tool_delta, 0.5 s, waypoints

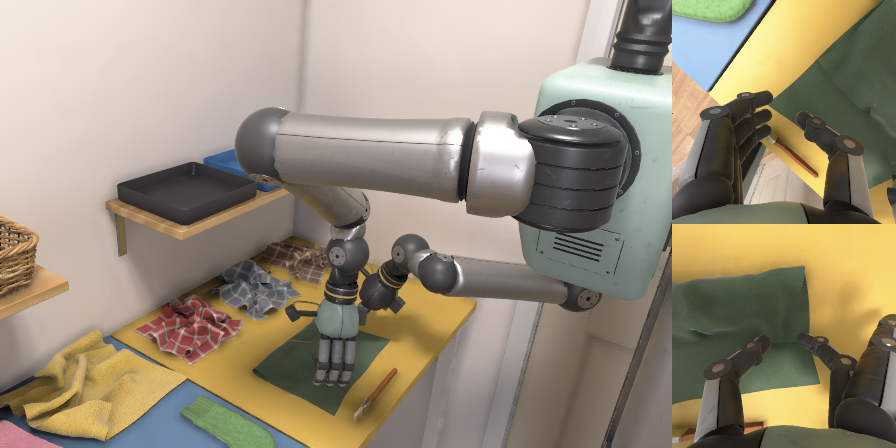R 97 702 1061, -39 88 26, 55 -1 84, 30, tips 0 -25 145, 23 101 130, 0 23 147, -23 100 131. L 39 680 851, -7 98 -18, -17 16 97, 28, tips 0 24 145, 23 -21 146, 0 -22 147, -23 -22 147. Base. Camera 1549, 3 41 91, 100 -8 0

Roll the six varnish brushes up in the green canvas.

R500500500500500500499t500500500i500501499m500500500r500503497 L533528492472526551499t500500500i500500500m500500500 B500500500
